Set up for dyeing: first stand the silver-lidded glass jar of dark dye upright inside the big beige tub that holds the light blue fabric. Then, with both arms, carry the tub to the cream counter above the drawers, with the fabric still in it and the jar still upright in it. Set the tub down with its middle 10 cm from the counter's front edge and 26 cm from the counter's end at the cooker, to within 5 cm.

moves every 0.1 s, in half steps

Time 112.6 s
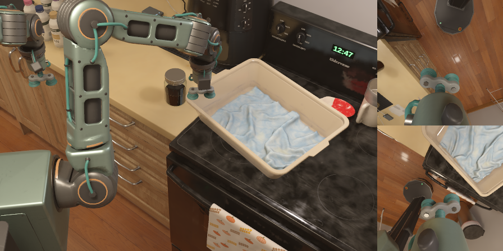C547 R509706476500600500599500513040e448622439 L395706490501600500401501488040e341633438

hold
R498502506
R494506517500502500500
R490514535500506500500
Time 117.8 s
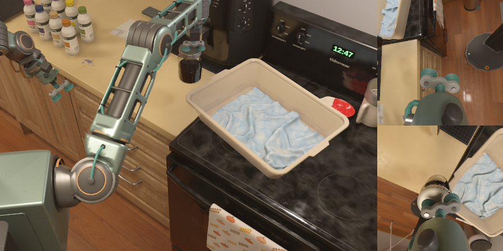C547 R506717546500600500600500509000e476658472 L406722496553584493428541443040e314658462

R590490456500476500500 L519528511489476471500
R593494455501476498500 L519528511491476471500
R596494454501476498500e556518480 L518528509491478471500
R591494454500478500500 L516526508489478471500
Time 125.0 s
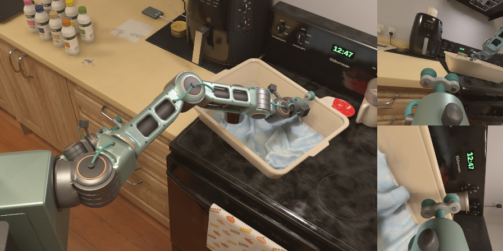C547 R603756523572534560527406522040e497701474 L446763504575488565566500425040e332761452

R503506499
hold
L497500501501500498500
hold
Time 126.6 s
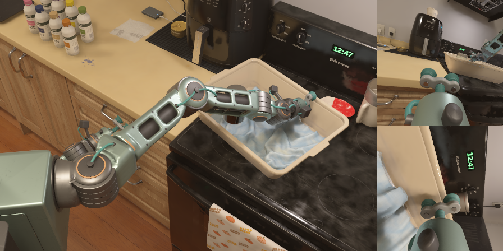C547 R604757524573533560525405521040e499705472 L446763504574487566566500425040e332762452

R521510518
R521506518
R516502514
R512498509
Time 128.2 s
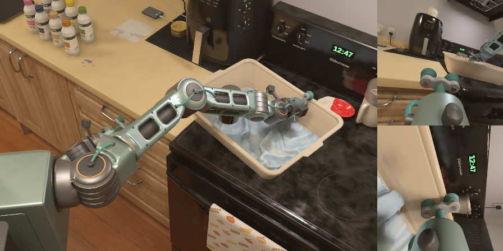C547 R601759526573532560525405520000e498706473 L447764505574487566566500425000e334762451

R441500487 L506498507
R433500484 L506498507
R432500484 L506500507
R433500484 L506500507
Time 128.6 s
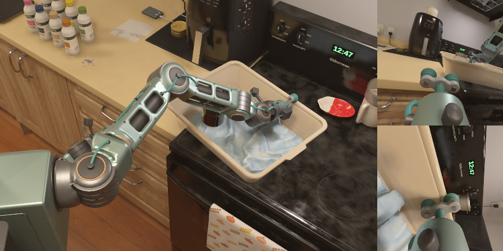C547 R589759523573532560525405520000e486698480 L448764507574487566566500425000e336761452

R433500484 L509500505
R432502484 L509500505
R432502484 L506500507
R432502484 L504500506
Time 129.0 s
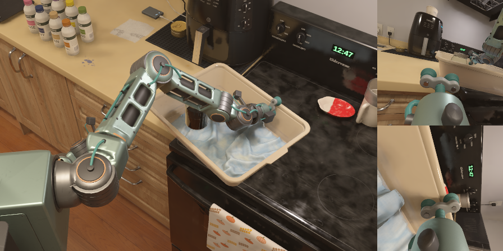C547 R572759519573532560525405520000e474692484 L450764508575487565566500425000e338761452

R439502486 L506500507
R445502486 L508500507
R455502490 L508500507
R465502491 L509500505
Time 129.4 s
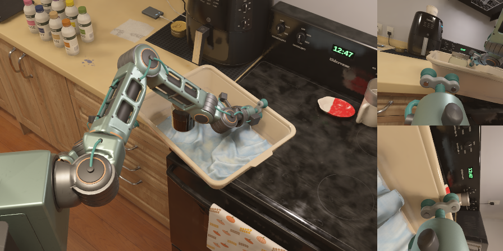C547 R562759517573532560525405520000e466687486 L452764509575487566566500425000e340760452

R474502495 L510502508
R484502496 L511502510
R492502499 L513502511
L515502512
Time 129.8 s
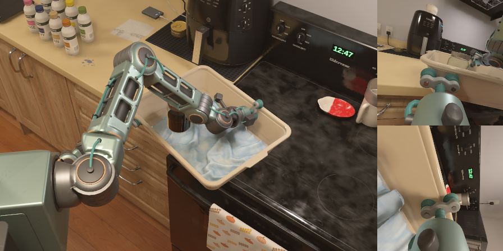C547 R558759516573533560525405521000e464686486 L455764512575487565566500425000e343759452

L513502511
L508500507
R500502500
L504498501
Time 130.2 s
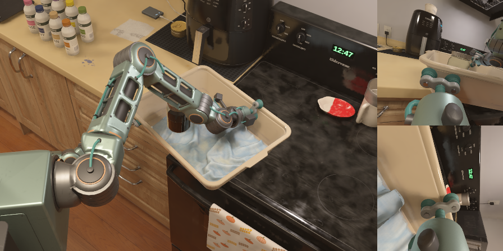C547 R558759516573533560525406521000e464686486 L456764513575487564565501424000e346759451

hold
hold
R500496500 L502494501
R500492500 L502488501
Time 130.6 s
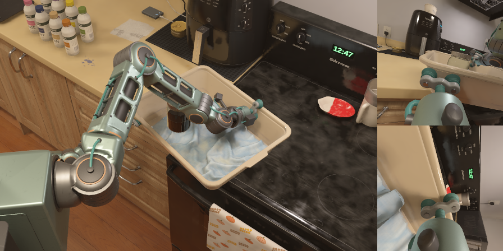C547 R558759516573533560526406521000e463686486 L456764513575487564565501424000e346758452

R497480501 L499478502
R494470504 L496472501
R487466512503498499500 L490466505497494501500
R482464521503496499500 L484466509497492501500
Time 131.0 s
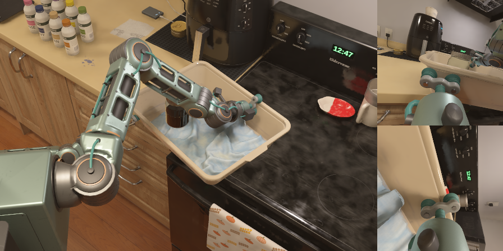C547 R557753518572534560526406522000e461682486 L454758514575487565566500425000e343757454

R472464537503494499500 L475468516497490501500
R463468548503492499500 L466470524497490501500
R453472559503490499500 L456474528497488501500
R445478569503490499500 L450478533497486501500
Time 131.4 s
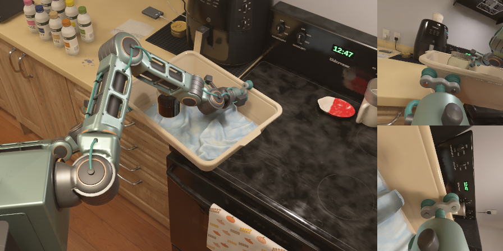C547 R550748528569534564524406524000e454678485 L448753518571487569570500428000e338755457

R441482574503488499500 L446482536499484502500
R440484576504488499500 L446484536499484502500
R438486575503488499500 L446488538497486501500
R437488573503490499500 L445488540498488499500
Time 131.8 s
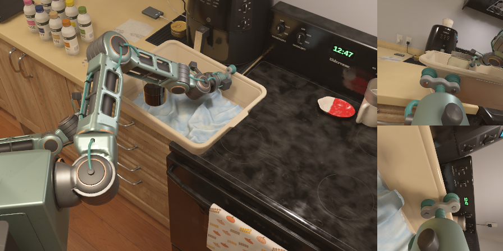C547 R535745547563534570522406526000e446677486 L435750528564487576576501435000e330753459

R438492571503492499500 L444492543497488501500
R437494567504494499500 L442496547497490501500e471498502
R438498565504494499500 L441500551496490501500
R439504561 L440504553
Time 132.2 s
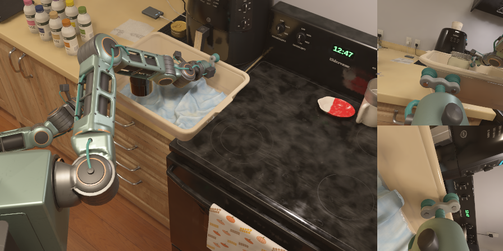C547 R521745562559534573521406527000e440680486 L422750538560487579580500439000e323752459

R438506558 L439506556496494501500
R439506556 L438508558
R436508558 L438510560
R439510556 L440510559
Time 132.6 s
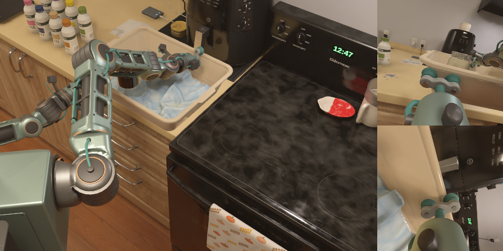C547 R507747576559533573521406526000e435685487 L408752552560487579580500440000e317749461

R443512552 L444512554497494503500
R449514545 L450516550
R458520538 L458522540
R466526530 L467526531
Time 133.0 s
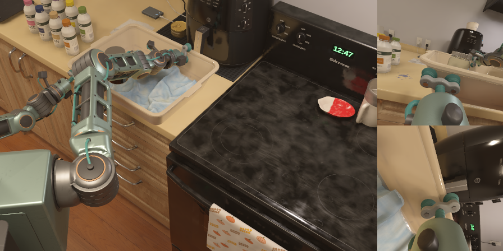C547 R498751585559533573521406526000e433694488 L398756561560488579580500440000e316748462

R478530520 L479530522
R487530512 L488532515
R494530504 L495530509
R499526497 L499526502
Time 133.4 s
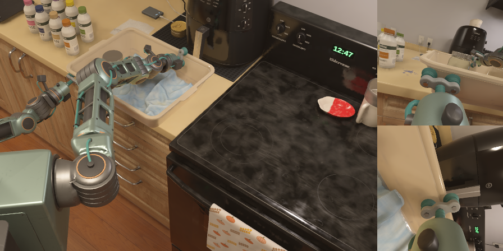C547 R494759589559534573521406526000e435702489 L395764565560488579580500440000e320749461

R499518496 L501520498
R499510496 L501512498
R499504496 L500506500
R501506496 L502502501496494501500
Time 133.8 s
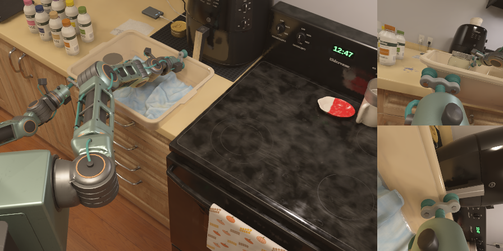C547 R494761589559533574520405525000e435705489 L395767564559488580580500440000e322751461

R501506498 L502502501
hold
hold
R501504498500500500530 L502500501500502500530
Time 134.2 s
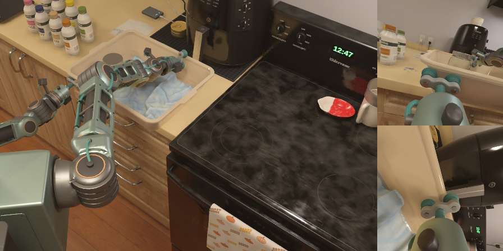C547 R494761589559533574520405526000e435705489 L395767564559488580580500440000e322751460

R499502497 L500498500
R499502496
R498502495 L499498497
R496494494501498498500 L496498494
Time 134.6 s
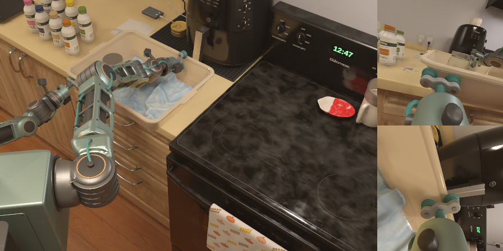C547 R494761588559533574520405526040e435705489 L394767564560488579580500440040e321751460

R492490493503496499500 L491498488
R488480485503494499500 L486500480
R484468479503490499500 L480500473
R481448476505486498500 L473496464
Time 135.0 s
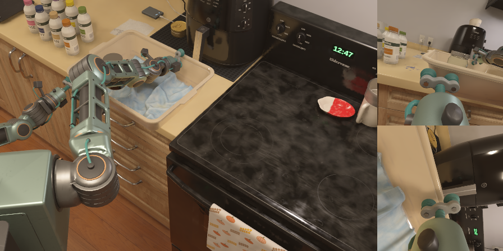C547 R492757585556531577518405525040e430698488 L392767560559488580580500440040e314752459

R479432475506482496500 L467492456
R479420475508478496500 L463486450
R481412476508478496500 L462480448e429506474
R484418479506480496500 L465478451
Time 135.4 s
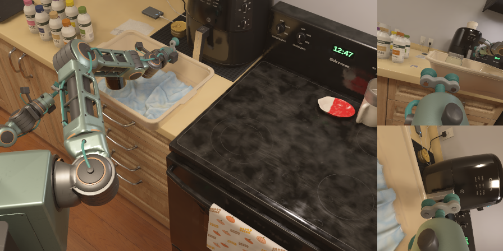C547 R487738579542524587511403521040e424683484 L383763548559488580580500441040e299753455

R487428484506482496500 L468476459
R491450488505486498500 L477482470
R496470494503490499500 L488488481
R498486499 L495496492
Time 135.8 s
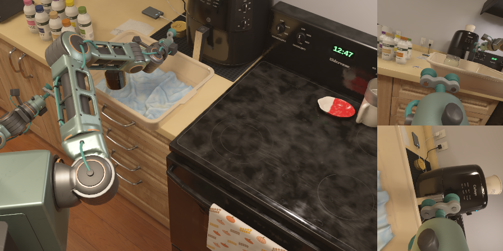C547 R485728577534521592507402520040e421675481 L378760542559488580580500440040e290752451

hold
hold
hold
hold
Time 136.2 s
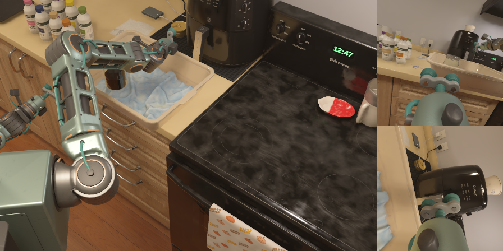C547 R485728577534521592507402520040e421674481 L378760542559488580580500440040e289752451

hold
hold
hold
hold
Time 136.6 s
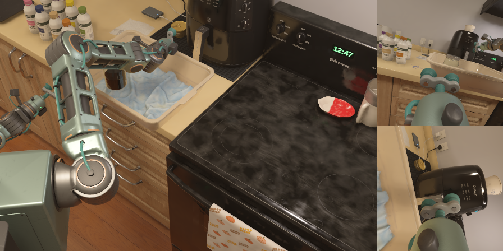C547 R485728577534521592507402520040e421674481 L378760542559488580580500440040e289752451

done
